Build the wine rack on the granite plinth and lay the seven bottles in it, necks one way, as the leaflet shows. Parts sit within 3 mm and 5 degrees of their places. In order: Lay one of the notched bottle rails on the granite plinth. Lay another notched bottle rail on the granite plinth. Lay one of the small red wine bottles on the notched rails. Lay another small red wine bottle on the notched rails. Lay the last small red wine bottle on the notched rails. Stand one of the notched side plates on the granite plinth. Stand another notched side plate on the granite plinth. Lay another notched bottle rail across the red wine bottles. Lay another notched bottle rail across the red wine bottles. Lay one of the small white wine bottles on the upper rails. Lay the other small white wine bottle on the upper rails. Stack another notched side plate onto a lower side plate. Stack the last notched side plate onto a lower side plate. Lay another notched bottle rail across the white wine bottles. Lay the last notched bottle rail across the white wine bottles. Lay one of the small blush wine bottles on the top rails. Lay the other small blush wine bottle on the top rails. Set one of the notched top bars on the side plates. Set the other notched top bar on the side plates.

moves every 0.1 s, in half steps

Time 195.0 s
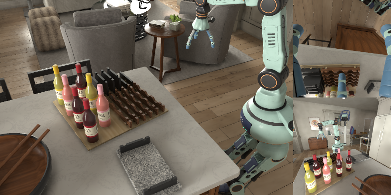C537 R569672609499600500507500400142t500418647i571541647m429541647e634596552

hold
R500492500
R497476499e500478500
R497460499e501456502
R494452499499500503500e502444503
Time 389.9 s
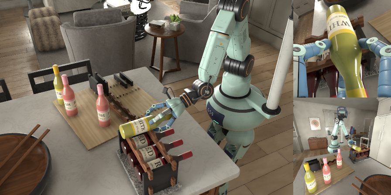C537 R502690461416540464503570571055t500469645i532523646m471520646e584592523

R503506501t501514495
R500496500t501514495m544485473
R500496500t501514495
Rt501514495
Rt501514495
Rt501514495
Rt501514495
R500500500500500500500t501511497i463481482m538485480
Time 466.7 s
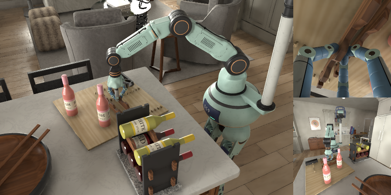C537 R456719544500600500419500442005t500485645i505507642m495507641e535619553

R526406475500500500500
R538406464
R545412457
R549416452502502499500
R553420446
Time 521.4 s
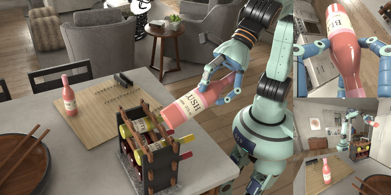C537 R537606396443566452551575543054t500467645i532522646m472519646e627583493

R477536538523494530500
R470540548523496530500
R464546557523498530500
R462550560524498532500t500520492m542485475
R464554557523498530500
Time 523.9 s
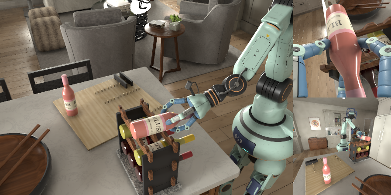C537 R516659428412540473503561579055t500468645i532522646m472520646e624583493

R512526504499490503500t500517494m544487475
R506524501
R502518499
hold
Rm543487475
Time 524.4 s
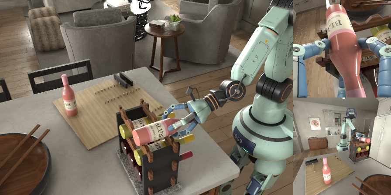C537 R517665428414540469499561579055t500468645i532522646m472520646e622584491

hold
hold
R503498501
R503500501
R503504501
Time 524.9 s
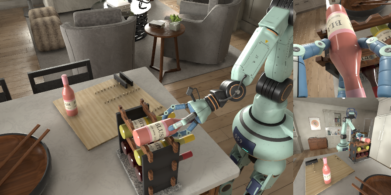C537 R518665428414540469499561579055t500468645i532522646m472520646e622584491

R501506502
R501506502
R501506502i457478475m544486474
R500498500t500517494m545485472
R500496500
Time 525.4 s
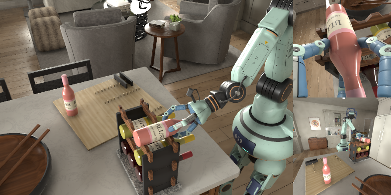C537 R518666428414539469499561579055t500467645i533522646m472520646e621584491

Rm544485473
Rm544486474
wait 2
R500500500500500500500t500513496i464481482m538486480
Rt500505499i484493496m515495496
Rt500499500i500501500m499500500
Rt500497500i502502500m498502500
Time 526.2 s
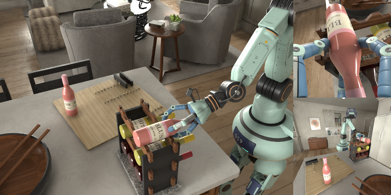C537 R518666428414540469500561579056t500467646i533522647m471520646e621584491

Rt500495500i504502500m497503500
Rt500490500i507503500m492504500
Rt500491501i506501500m490503500
Ri502499500m493501500
Rm497499500
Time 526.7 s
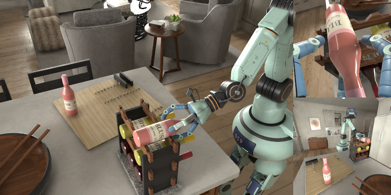C537 R518666428414540469499561579075t500456646i540524647m461524647e621584491

Rm500499500
Ri499499500
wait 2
R511494502501500497500t500494500i505502500m495503500
R521490502502500492500
R529486504503500491500m496502500
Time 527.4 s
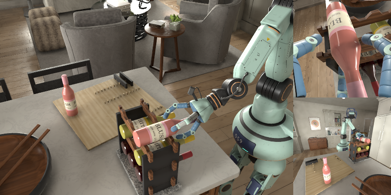C537 R521665428415544469502560580083t500450647i543524647m457525647e624583493

R532484505505500489500
R531484503505500489500i501501500
R528486502504500488500
R525488505503500491500
R525488505503500491500
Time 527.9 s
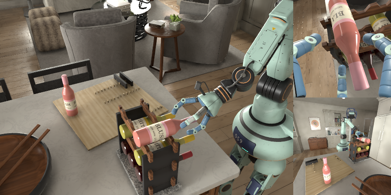C537 R528662429419552471507557582085t500449647i544525647m456525647e631582499

R528488502503500491500
R531486503500502490500
R534480511492508488500
R533472513482516488500
R522476514477520487500
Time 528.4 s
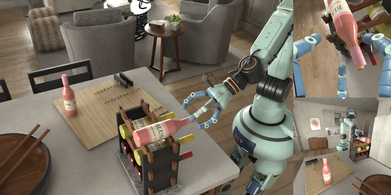C537 R537657431423558472517560578085t500449647i544525647m456525647e638582506

R504484512474522487500
R490488510474522487500
R485488510474522487500
R485488510474524487500
R482490510474524487500
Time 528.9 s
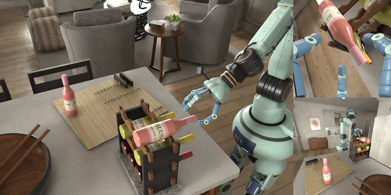C537 R536653435425561474540573555085t500449647i544525647m456525647e640582508

R478492508474524487500
R477492509475524485500
R477492509477524487500
R477494509475524488500
R474494508475524488500
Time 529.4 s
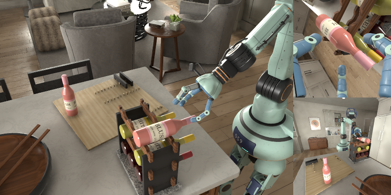C537 R529651437428565475561576522085t500449647i544525647m456525647e638582505

R472494509477524487500
R472494509477524487500
R474494508476526490500
R474494508479524490500
R476496507482520491500
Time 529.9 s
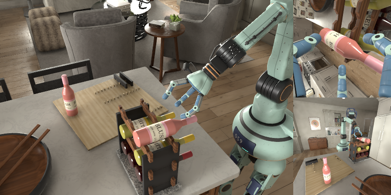C537 R522649439430568477571570492085t500449647i544525647m456525647e635582502

R482496505484516491500
R488496504488512494500
hold
R497500499498502501500
hold
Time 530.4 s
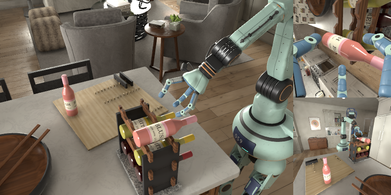C537 R519649440431568477572567481085t500449647i544525647m456525647e633582500

R500500500
hold
B500498500
B500495500
B500492500
B500489500
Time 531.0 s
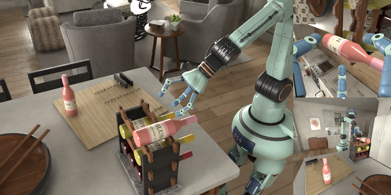C537 R519649441430568477572567482085t500449647i544525647m456525647e632582502

B500486500
B500482500
B500479500
B500477500
B500474500
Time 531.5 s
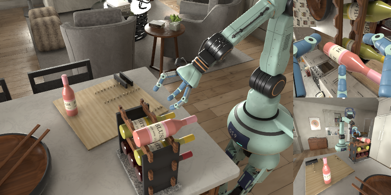C537 R514649451430568477572567482085t500449647i544525647m456525647e628582511

B500472500
B500469500
B500467500
B500466500
B500464500
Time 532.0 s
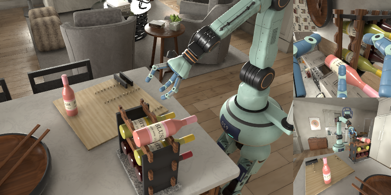C537 R508649464430568477572567482085t500449647i544525647m456525647e620582526

B500462500
B500461500
B500462500
B500461500
B500461500
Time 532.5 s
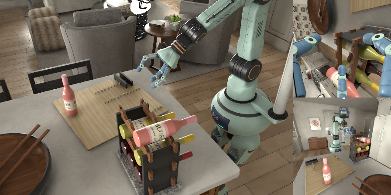C537 R499649483430568477572567482085t500449647i544525647m456525647e611582545

B500461500
B500462500
B500462500
B500463500
B500464500
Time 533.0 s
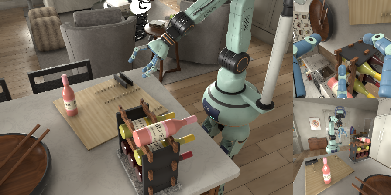C537 R490649502430568477572567482085t500449647i544525647m456525647e602582564

B500466500
B500468500
B500470500
B500473500
B500475500
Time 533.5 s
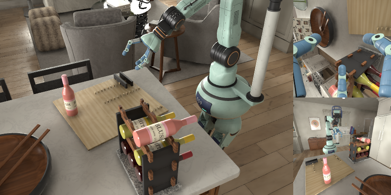C537 R482649519430568477572567481085t500449647i544525647m456525647e595582580

B500478500
B500480500
B500483500
B500486500
B500490500
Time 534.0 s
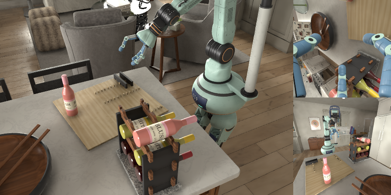C537 R477649528430568477572567481085t500449647i544525647m456525647e591582589

B500493500
hold
hold
hold
R485504513496506498500
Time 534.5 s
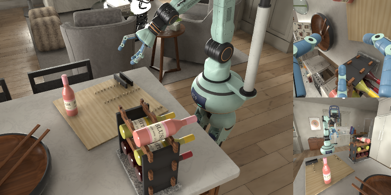C537 R476649530430568477572567482085t500449647i544525647m456525647e590582590

R463510528489512495500
R443516534484516491500
R433524534482520491500
R428528525479524490500
R426532519478526489500
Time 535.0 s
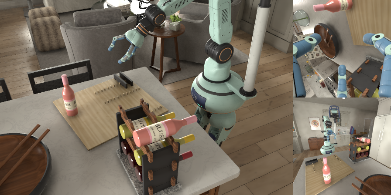C537 R462654537432570478572557461085t500449647i544525647m456525647e580583586

R427536514478528489500
R428538508478528489500
R427538504479528490500
R428538501477528491500
R430540497477528491500
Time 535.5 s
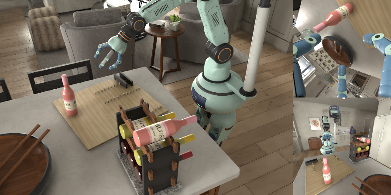C537 R442664539435573480563538433085t500449647i544525647m456525647e560590580

R431540494479528490500
R429540496479528490500
R429540496479526490500
R433540495480526492500
R441536495484524494500
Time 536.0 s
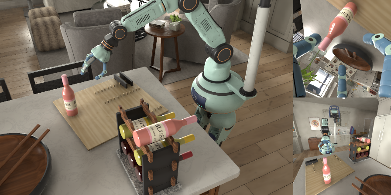C537 R423676538438576482546517413085t500449647i544525647m456525647e541601575

R452528494487518495500
R468522495491512497500
R483512497494506499500
hold
hold
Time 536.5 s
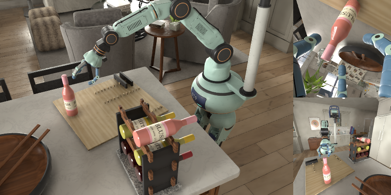C537 R415681537439577482538509408085t500449647i544525647m456525647e534608573

hold
R489514498
R477532494
R464550491499500503500
R458556488
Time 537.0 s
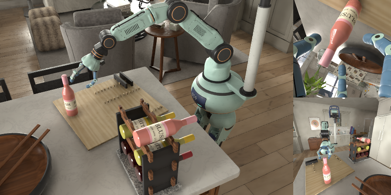C537 R412685536438577482538509408085t500449647i544525647m456525647e529613572

R455558487
R454556486
R458552488
R466544489
R474532494
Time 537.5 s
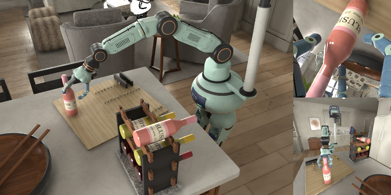C537 R400700532438576482538509408085t500449647i544525647m456525647e518628569

R479524495
R489514498
hold
hold
hold
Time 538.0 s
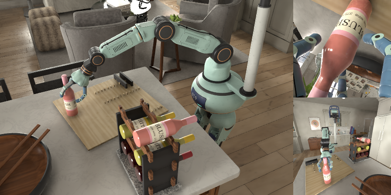C537 R397704531438576482538509408085t500449647i544525647m456525647e516633568

Rt500505500i496498500m504497500
hold
Rt500505500i496498500m504498500
Rt500505500i496497500m504498500
Rt500505500i496497500m504498500
